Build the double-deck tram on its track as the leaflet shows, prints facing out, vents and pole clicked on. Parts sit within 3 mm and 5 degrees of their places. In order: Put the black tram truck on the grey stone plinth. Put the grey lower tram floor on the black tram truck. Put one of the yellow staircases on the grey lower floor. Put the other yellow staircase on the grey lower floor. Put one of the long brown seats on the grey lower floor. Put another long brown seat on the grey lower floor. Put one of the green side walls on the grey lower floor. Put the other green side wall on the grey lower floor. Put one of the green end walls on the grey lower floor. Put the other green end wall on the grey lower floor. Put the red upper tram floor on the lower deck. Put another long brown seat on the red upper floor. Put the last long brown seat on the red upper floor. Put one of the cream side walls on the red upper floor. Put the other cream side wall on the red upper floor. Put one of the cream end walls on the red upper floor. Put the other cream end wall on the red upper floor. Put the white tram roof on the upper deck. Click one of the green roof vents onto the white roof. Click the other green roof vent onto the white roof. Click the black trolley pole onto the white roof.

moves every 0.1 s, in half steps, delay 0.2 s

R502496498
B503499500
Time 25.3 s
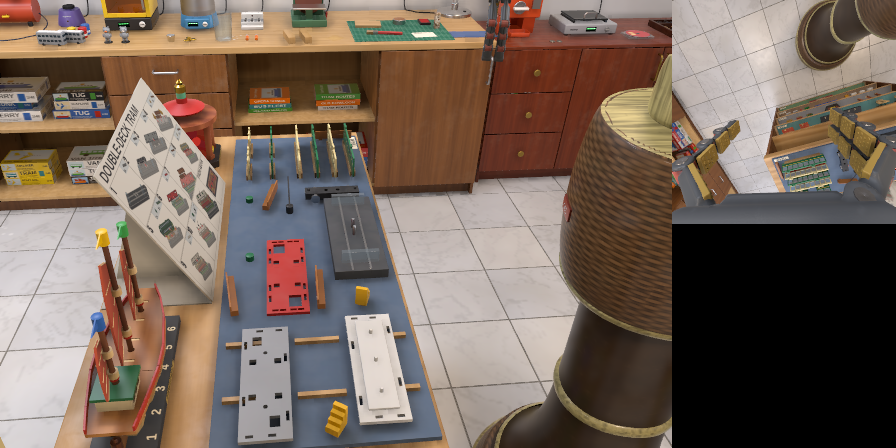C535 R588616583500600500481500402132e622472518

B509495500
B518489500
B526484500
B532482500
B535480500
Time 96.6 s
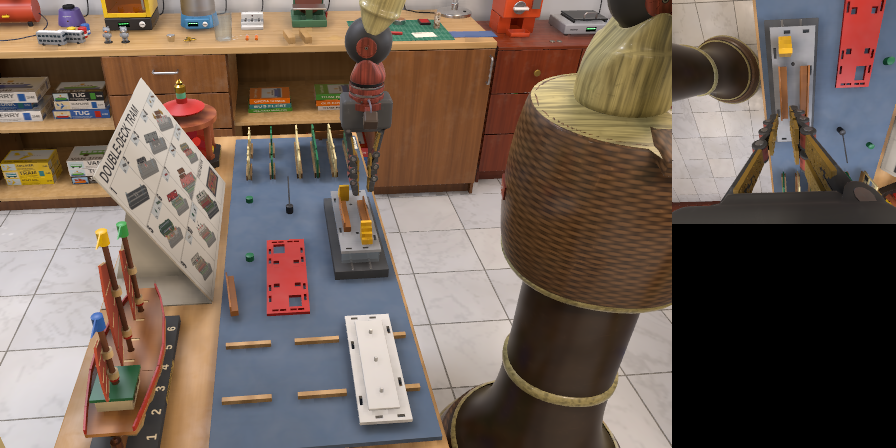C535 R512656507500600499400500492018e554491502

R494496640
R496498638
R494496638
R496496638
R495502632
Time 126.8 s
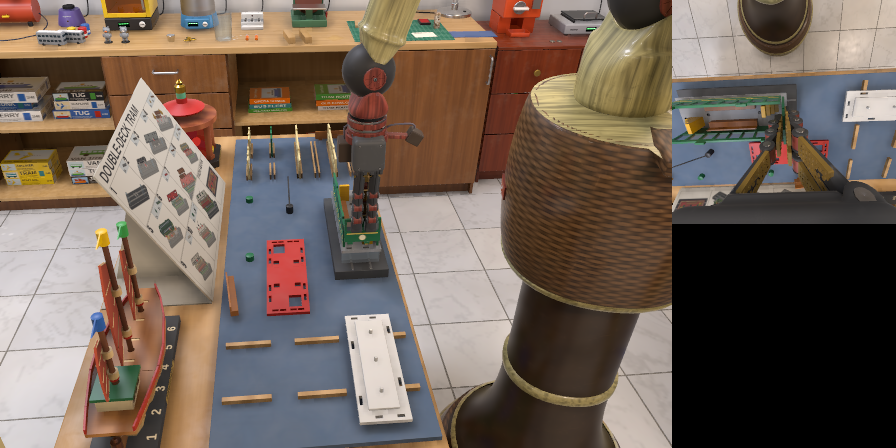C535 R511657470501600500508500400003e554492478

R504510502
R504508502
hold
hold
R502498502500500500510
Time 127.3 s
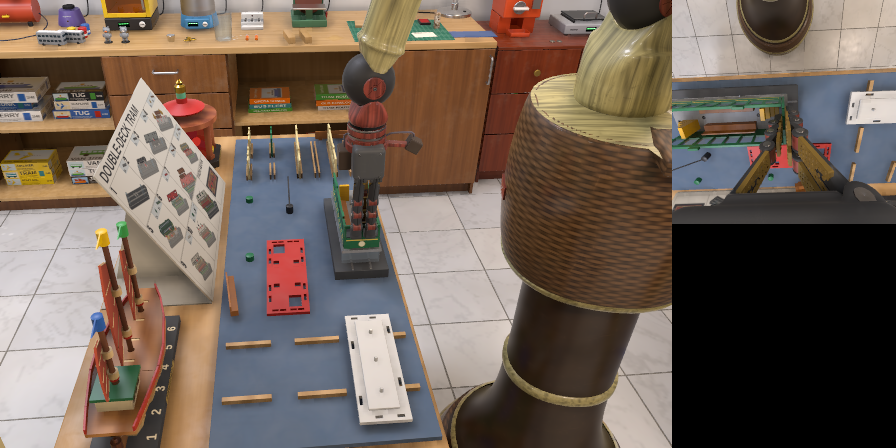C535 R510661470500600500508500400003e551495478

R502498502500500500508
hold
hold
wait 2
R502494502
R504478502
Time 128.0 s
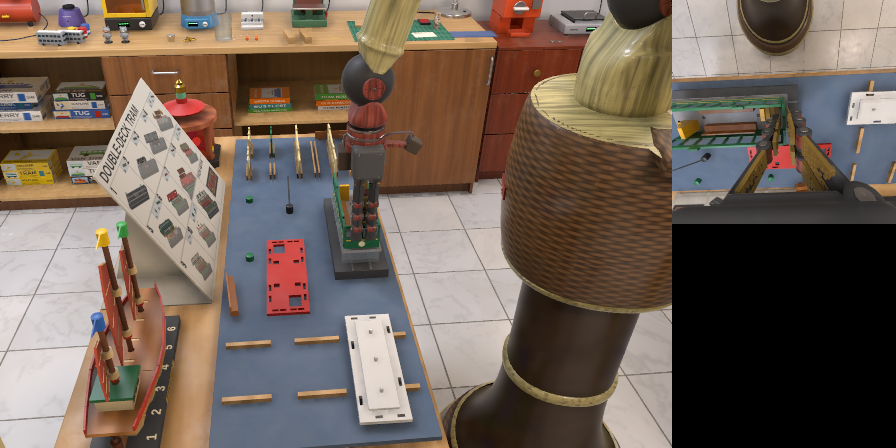C535 R510661471501600500508500400010e551495478

R504462502
R502452502
R502454504
R496468512500504500500
R491486528500510500504
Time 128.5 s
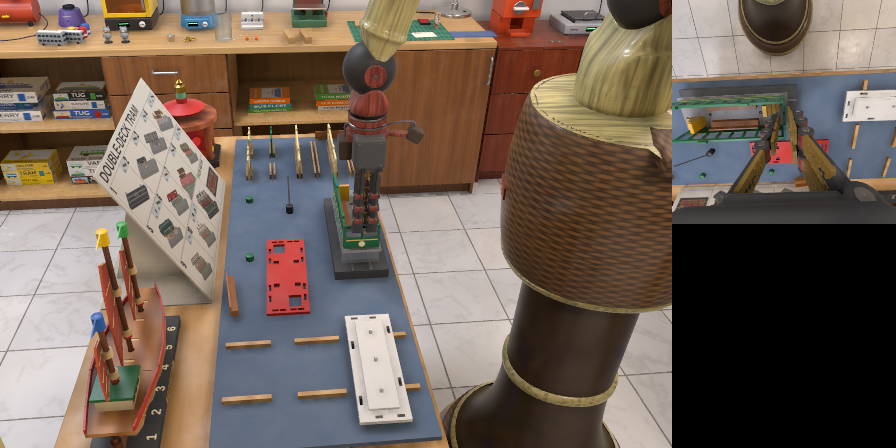C535 R511656471501600500508500400014e555491479

R478498557500522500500
R465498585500532500500
R456498608500540500500
R451496620500544500500
R449496626502546500500
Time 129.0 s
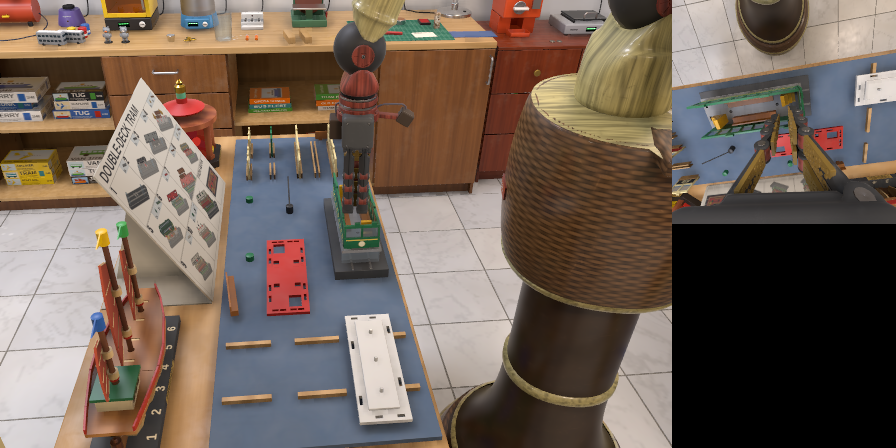C535 R506651482501600500493500400014e555489486

R449496626502548500500
R449496626502548500500
R447496626502548502500
R447496626502548502500
R447496626502548500500
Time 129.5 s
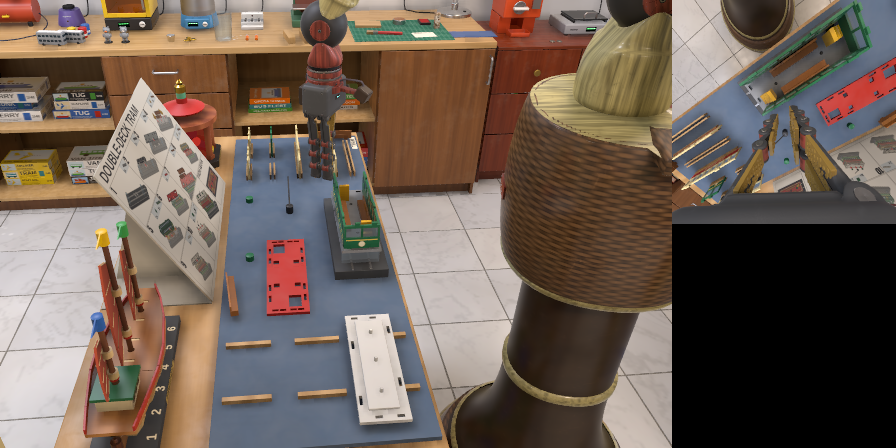C535 R492651514501600499453499412018e549494505

R449496626502548500500
R449496626504548500500
R447494626504548500500
R447496624502548502500
R447500624502548502500
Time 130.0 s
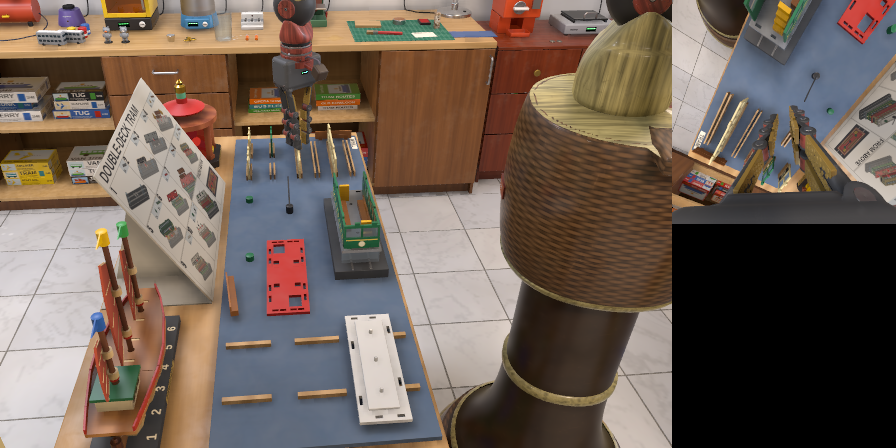C535 R478651548501600499420500441018e543503523

R451508622502546500500
R454528610504542500500
R460546594504536502500
R472546563502526502500
R483530535502516502500
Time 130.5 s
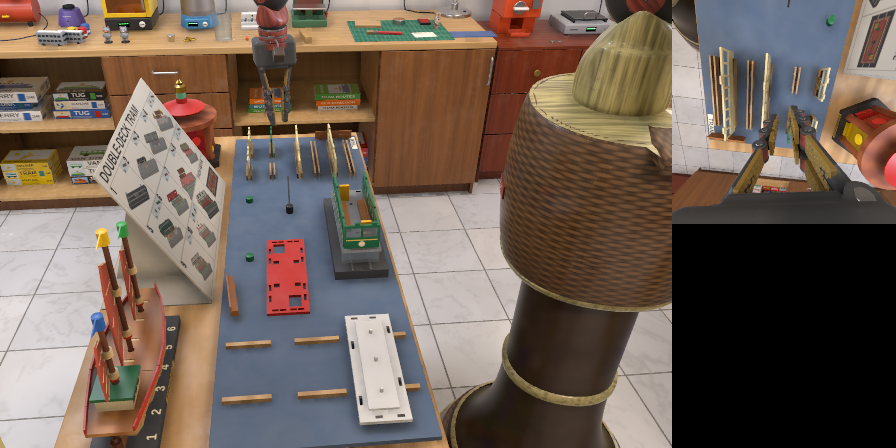C535 R465654581502600499402502479018e537520540

R494512510
hold
hold
hold
hold
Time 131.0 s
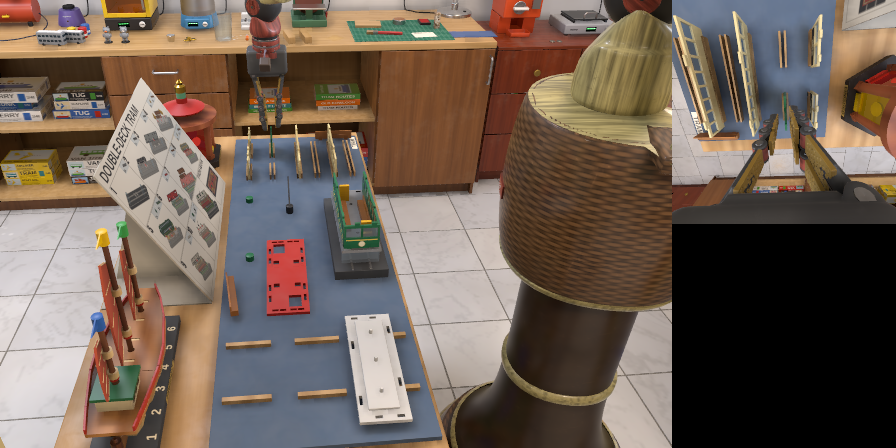C535 R460662591502600499400502492018e534532546

hold
R500496496
R500496492
hold
hold
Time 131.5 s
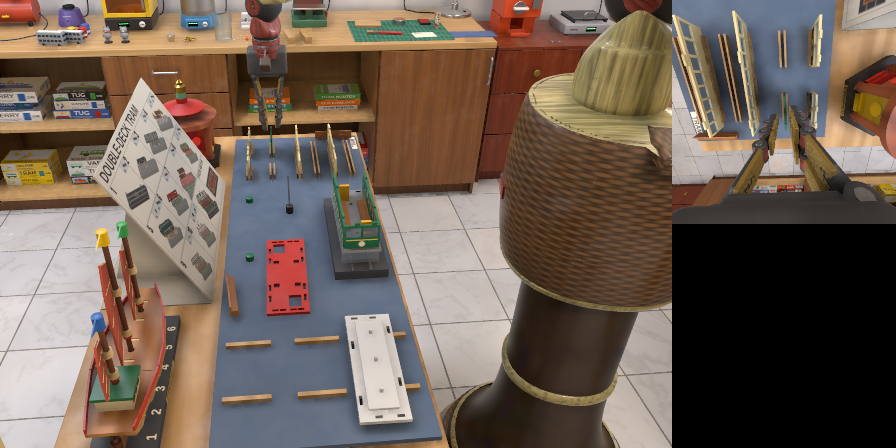C535 R460662590501600499400501492018e534532545

hold
R500504498
R500514498
R502530496
R502540496
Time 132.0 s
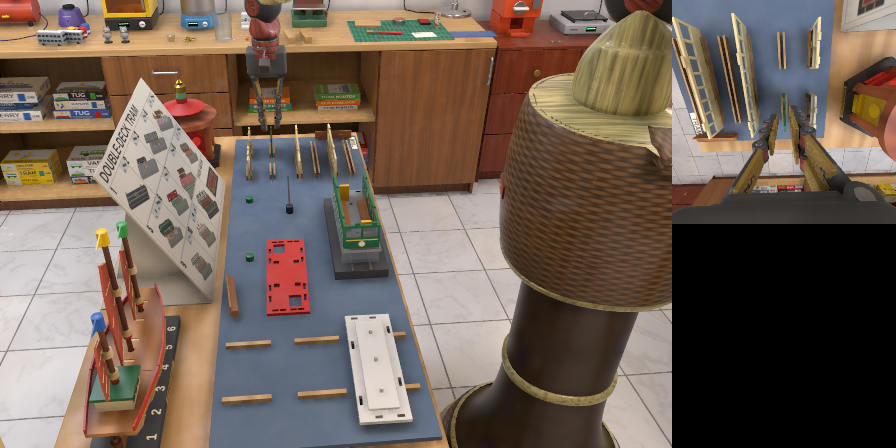C535 R460662590501600499400501492018e534532545

R504536496
R502520498502500502482
R502506498
hold
R502496498
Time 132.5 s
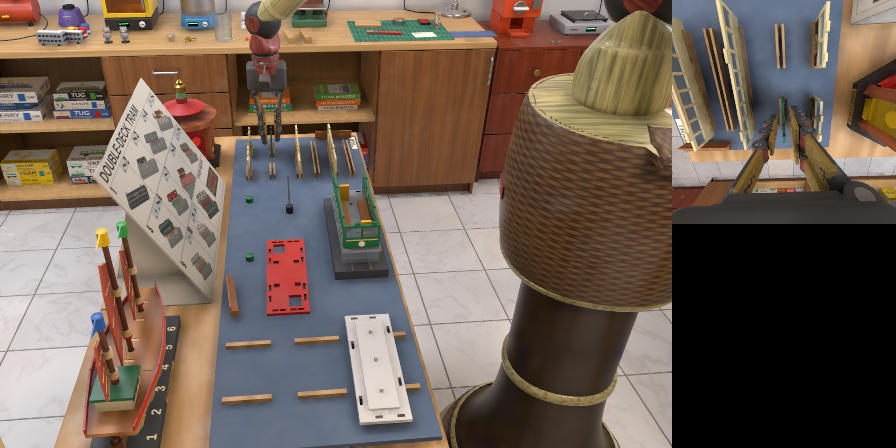C535 R460671590501600500400501492018e532539546

hold
hold
hold
hold
hold
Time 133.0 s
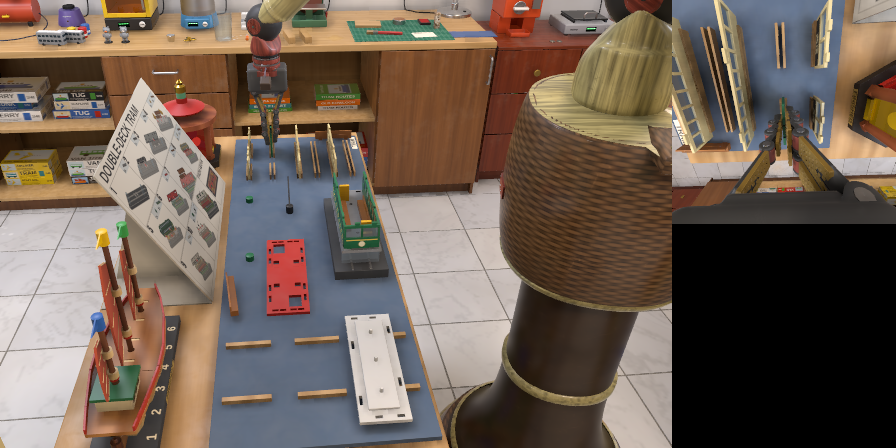C535 R460672590501600500400501492003e532539546

hold
R504494498
hold
hold
hold
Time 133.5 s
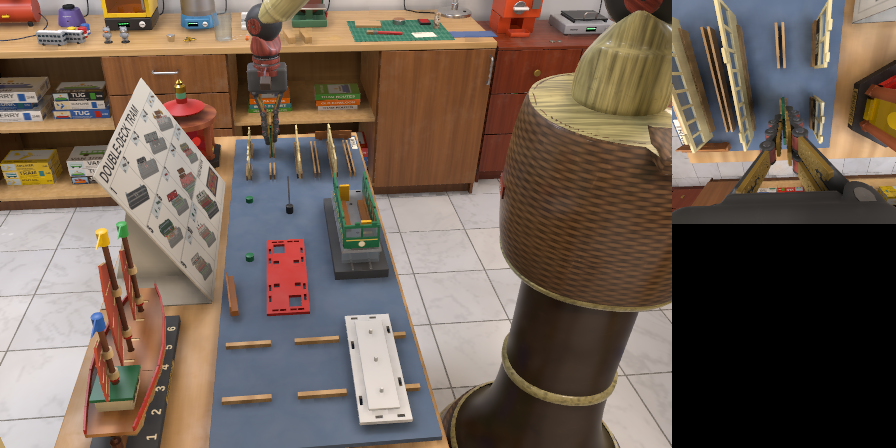C535 R460672590501600500400501492003e532539546

R502478496
R502458496
R504428498
R506408496
R510394490498494500500
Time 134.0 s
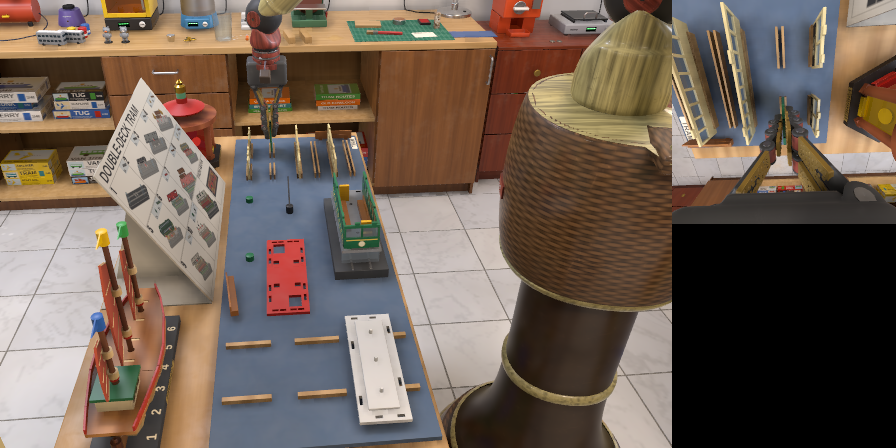C535 R460666590501600500400501492003e533536545

R517396477498486498500
R534400455500472498500
R549410428500456498500
R564436405498440498500
R576464393498430498500
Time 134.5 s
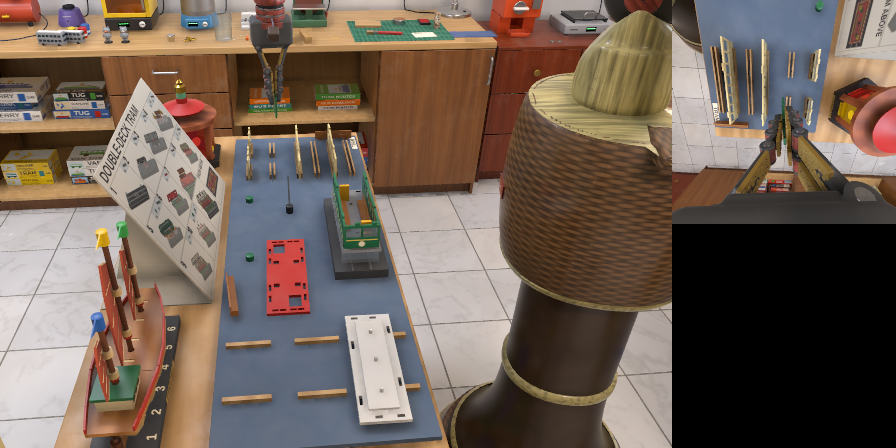C535 R465641583500600500403500477003e540514540

R580488387498426498500
R578496389500426500500
R578500389498426498500
R578500389498426498500
R578500389498426500500
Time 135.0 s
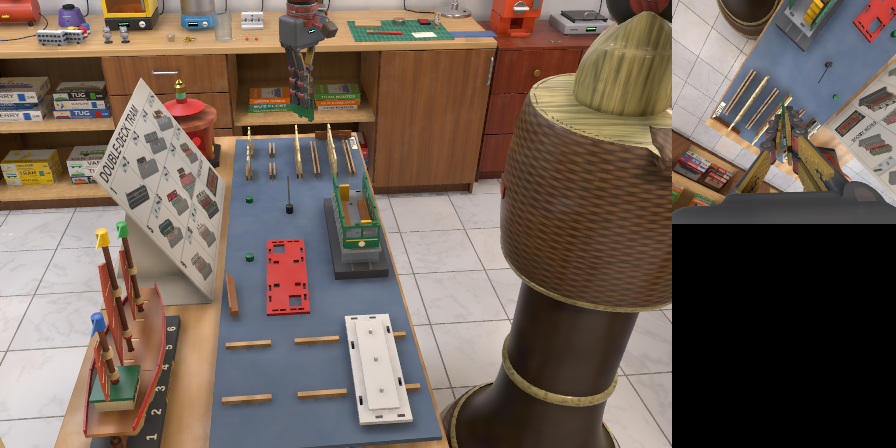C535 R484634555499600501435500424003e552493525

R578498391500428500500
R572500401500434500500
R561508418498444498500
R540530444498462498500
R521552471498480498500
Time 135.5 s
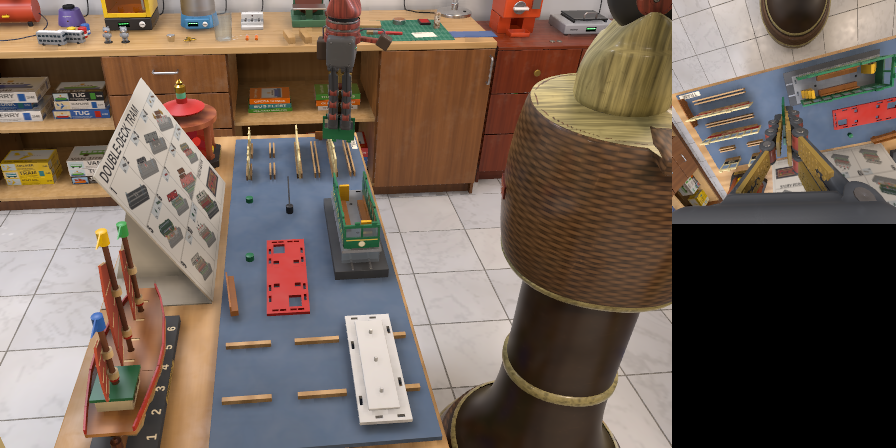C535 R503635527499600501494501400003e563481510

R510570490498492500500
R502572498
R504554500
R504528500
R504510500
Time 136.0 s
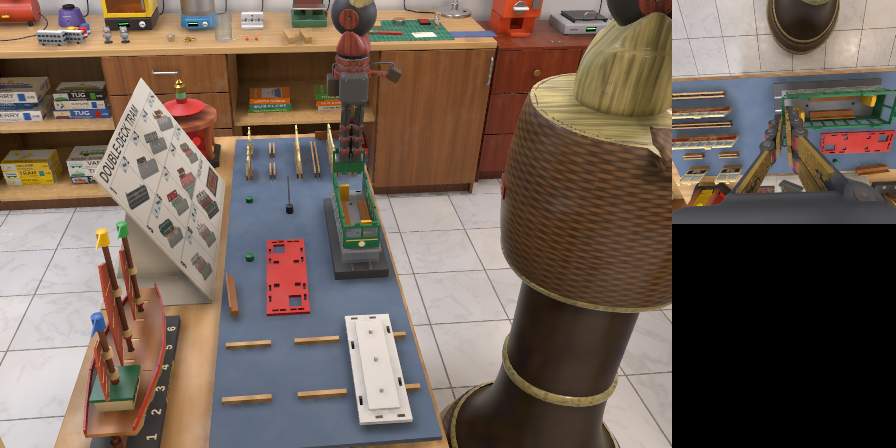C535 R506651521500600499508499400003e557488509

hold
R502500502
hold
hold
hold
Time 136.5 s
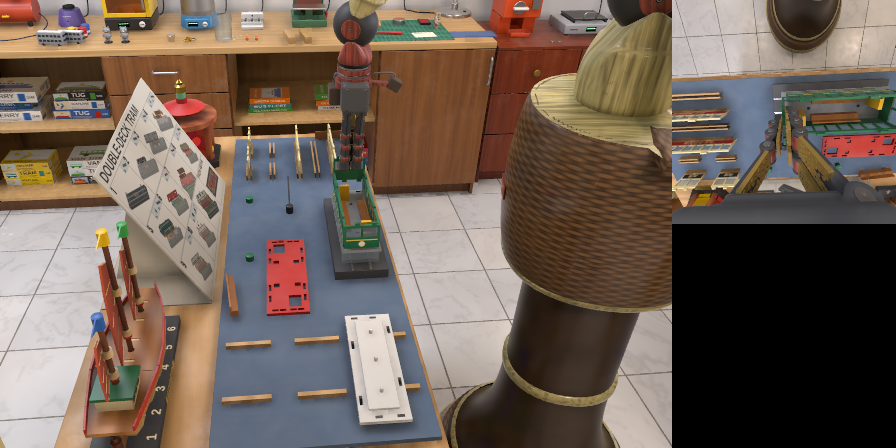C535 R507654521499600500508500400003e555491509

R504498500
hold
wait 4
R502498504
hold
hold
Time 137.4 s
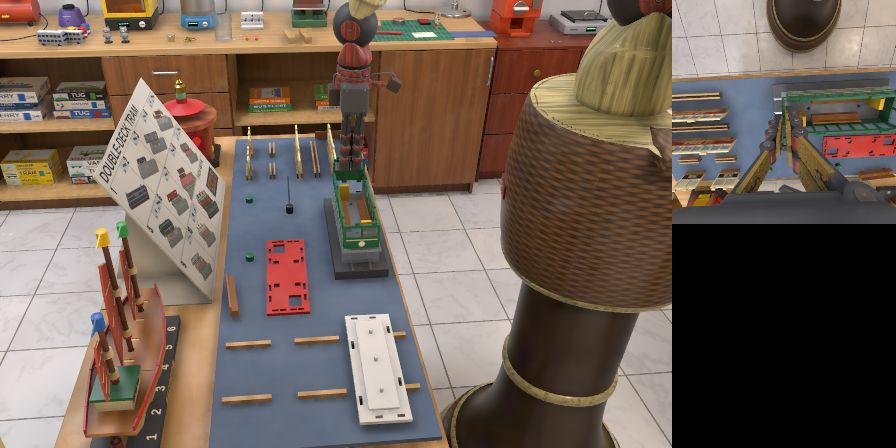C535 R506654521499600500508500400003e555492509

hold
R502504500500498500500
R502512498
R502518496
R502518494500500500500
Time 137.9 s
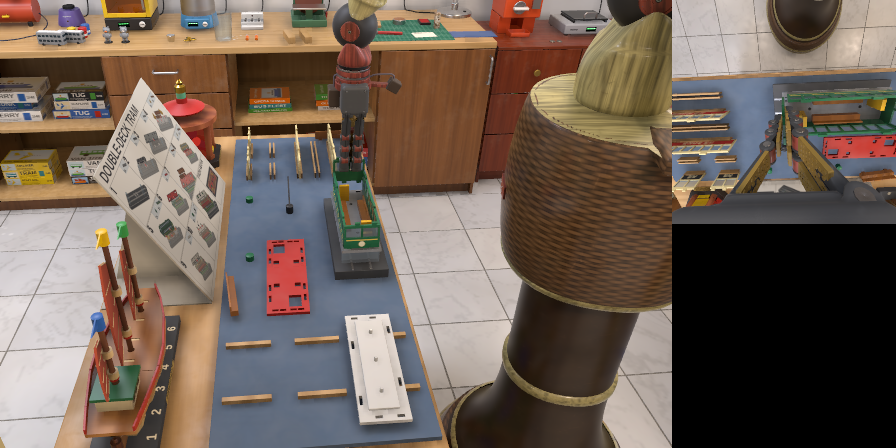C535 R507655522500600500508500400003e554492510

R502514496
R502510500
R502508502
R502508502
hold
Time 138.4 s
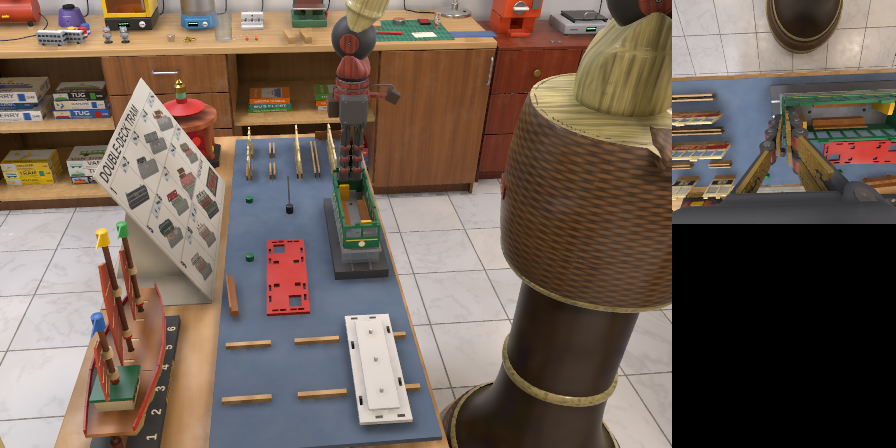C535 R506659520500600500509500400003e551496510

hold
R502498502500500500510
R502498502500500500508
hold
hold
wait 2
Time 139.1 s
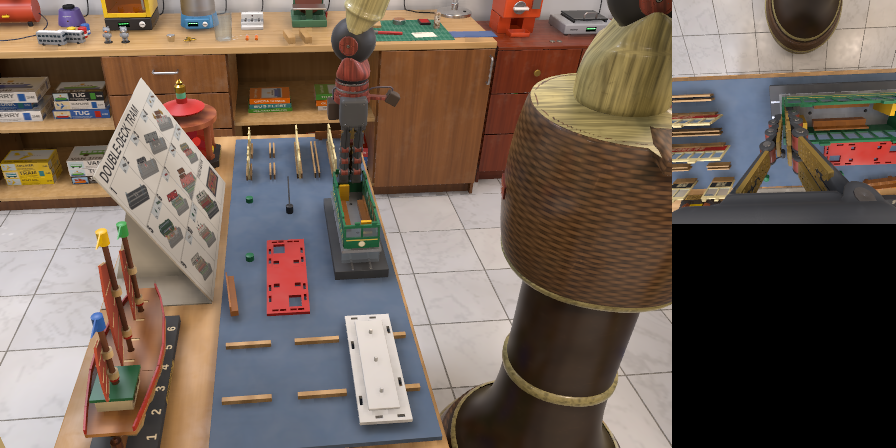C535 R506661520500600499508499400003e551497510

R504494500
R504480500
R502464502
R502446502
R502442500
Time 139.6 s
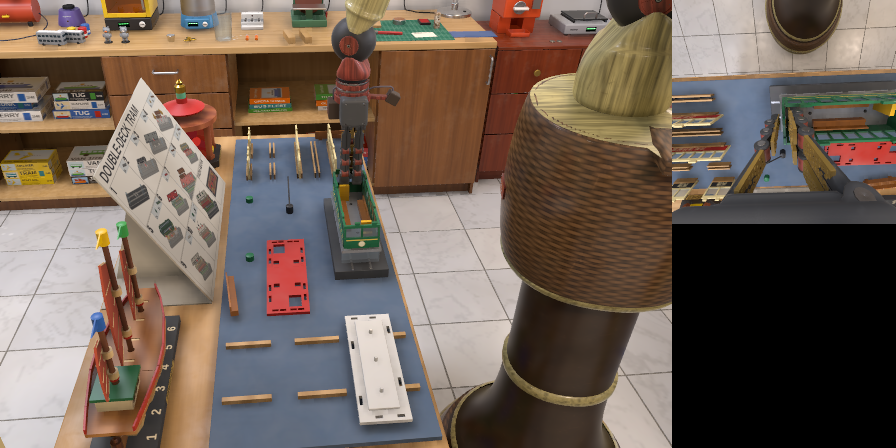C535 R507660520500600499508499400014e551496510

R498458494500494500500
R493484482500484500500
R478498459500466500500
R465498435500448500500
R454498412502430500500
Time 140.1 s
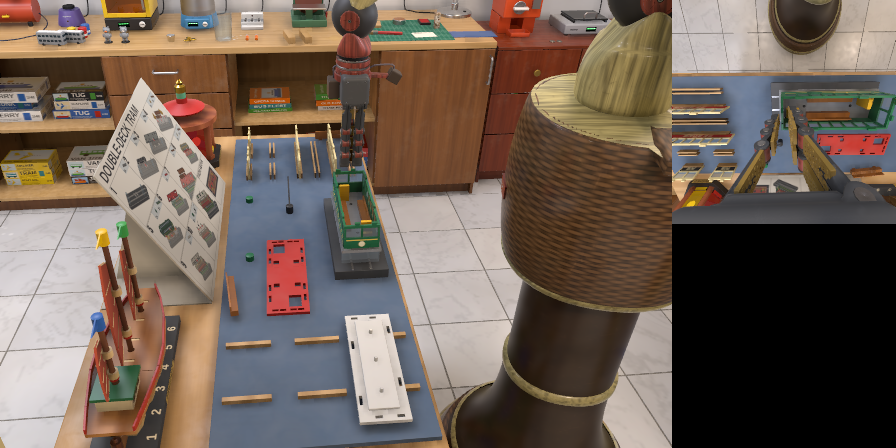C535 R506649519500600500514500401014e556489507

R448502398502418500500
R446522392500412500500
R444542392498412500500
R442564392498412500500
R442578394498412500540
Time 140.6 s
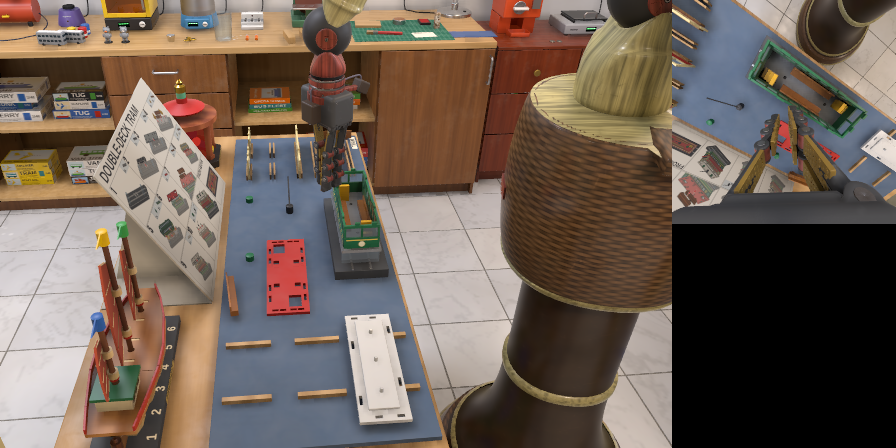C535 R493652496500600501571501429014e549493494

R452584406498420500540
R459576420498434502540
R474554447498456504540
R487532471498474504540
R496512490498488502540
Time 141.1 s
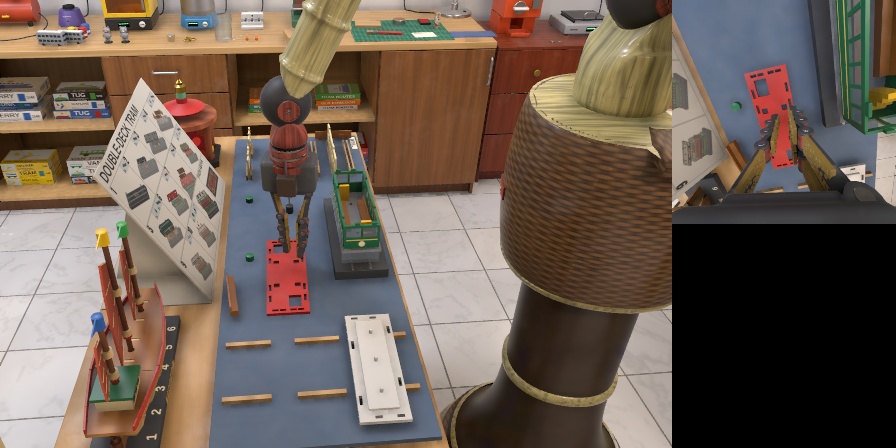C535 R478672470502600502600498496014e534514478

R502504500498498500540
R502500504498502502540
R500498502498500502540
R502496502500500500540
R502496502500500500532
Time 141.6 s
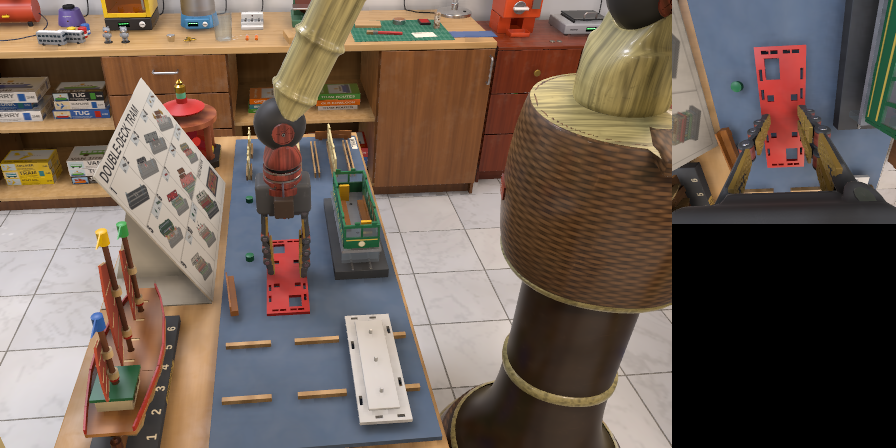C535 R476677466500600501600500507049e532519475

hold
hold
hold
hold
R502504502
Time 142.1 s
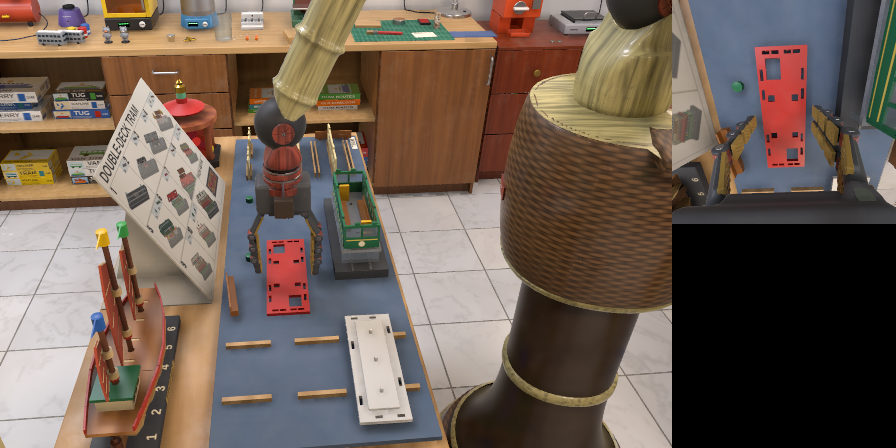C535 R476677466500600501600500508089e532518475

R502510500
R502510500
R500506500500500500471
R502504502
R504502502
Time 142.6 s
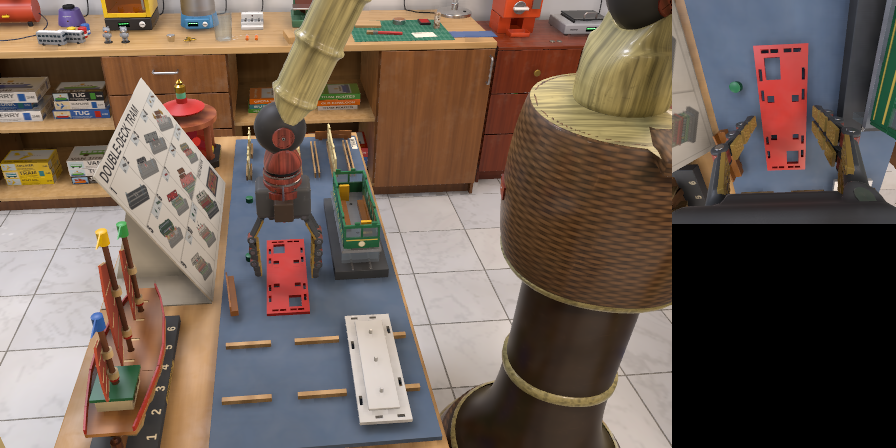C535 R476679465500600501600500508090e531520475

hold
hold
hold
hold
hold
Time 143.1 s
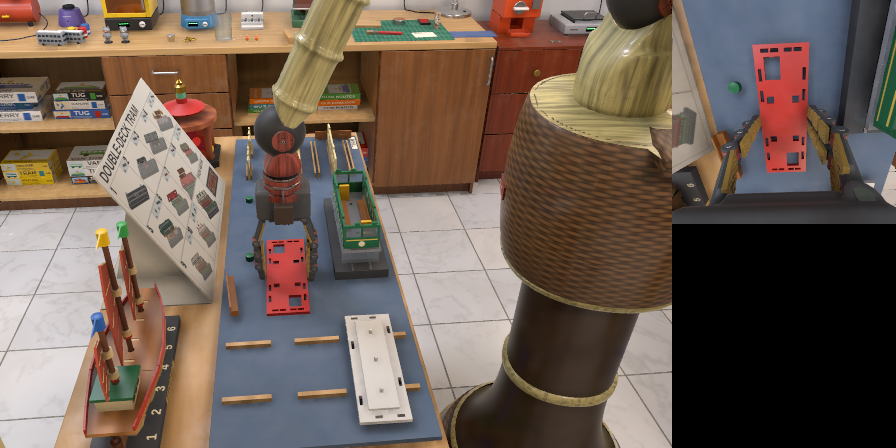C535 R476680465500600501600500508074e531521475

R502482502
R502462502
R502432504
R508410508
R519396521
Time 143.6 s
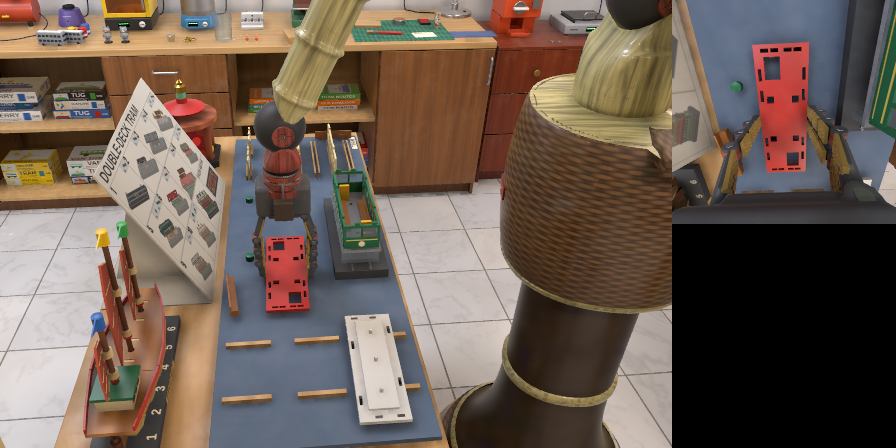C535 R476677465500600501600500508073e532518475

R534398541
R555406566
R571418585
R580446593
R578474591
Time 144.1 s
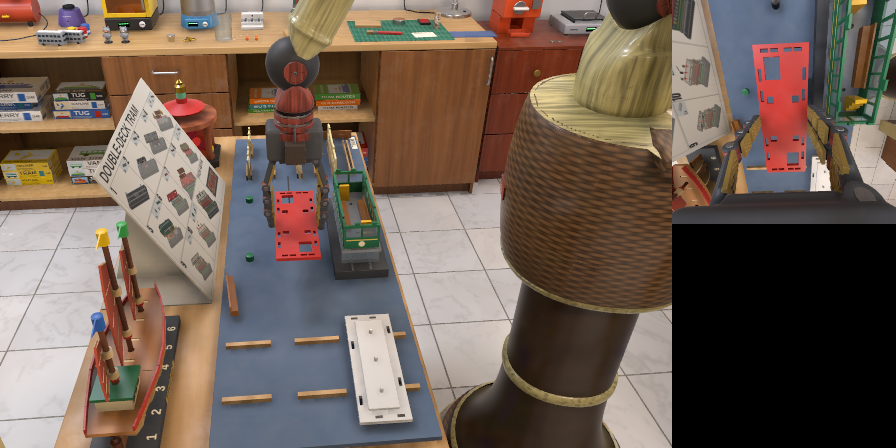C535 R482653473500600500600500508073e544498481

R563492574
R544498552
R525506527
R512514512
R506512504
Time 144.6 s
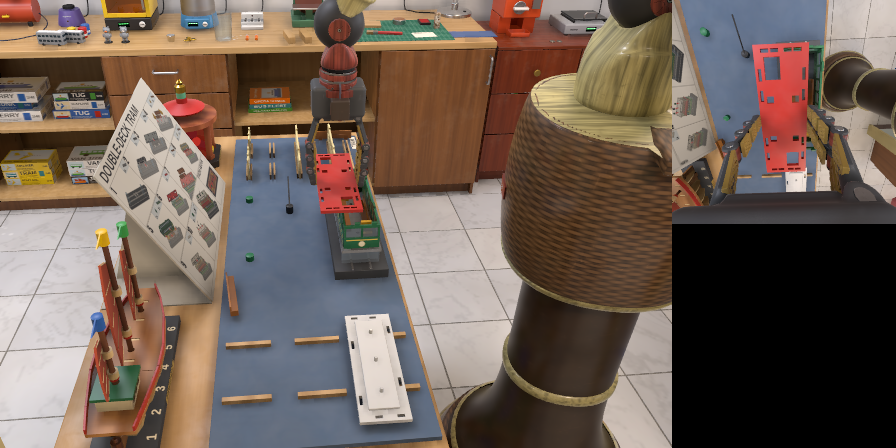C535 R500645493500600500600500508073e556487492

R504504504500498500500
hold
hold
hold
R502498500
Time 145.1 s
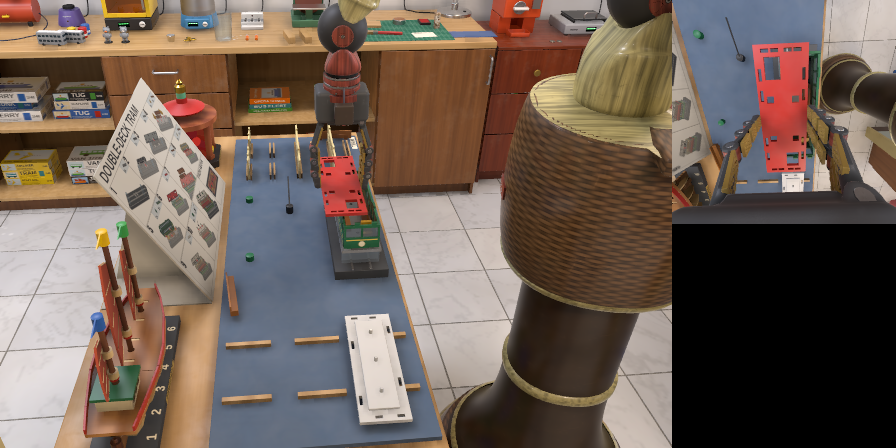C535 R501648495501600501600499509073e555488493

hold
hold
hold
hold
R514498503
